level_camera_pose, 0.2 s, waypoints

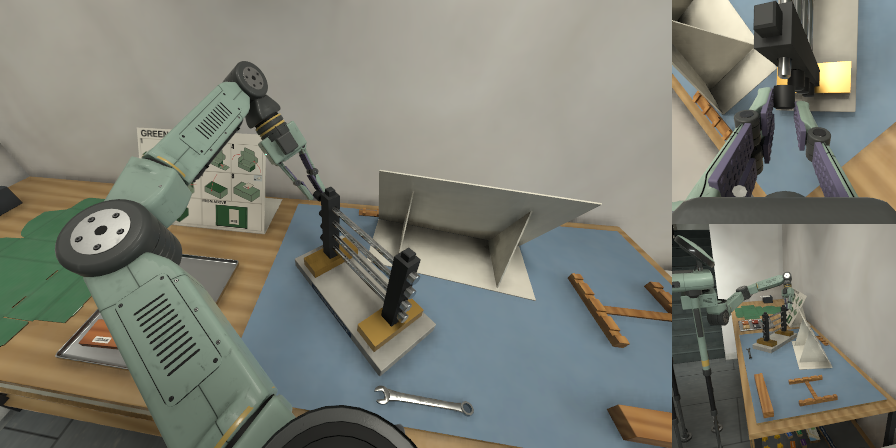R -55 332 506, 51 83 -21, -76 33 -56, 19. Base. Camera 562, 0 66 75, 100 0 0
R486583377551583479424533444019 B500500500

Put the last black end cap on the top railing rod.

R487583375552583479425533443000 B499500500
